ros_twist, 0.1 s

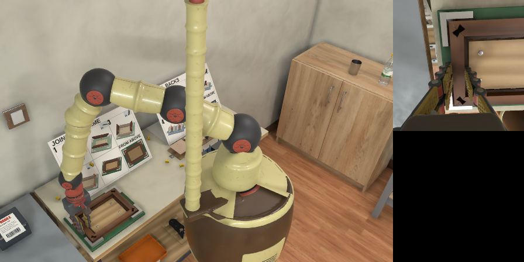R 294 521 40, 0 0 -100, 35 -94 0, 23. Base. Camera -712 530 1299, 69 -34 -64, -42 -91 3

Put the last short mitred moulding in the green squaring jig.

twist: {linear: {x: 0.000, y: 0.000, z: 0.000}, angular: {x: -0.01, y: 0.02, z: 0.00}}
gripper: {position: 0.038}
cmd_vel: {linear: {x: 0.000, y: 0.000}, angular: {z: 0.00}}
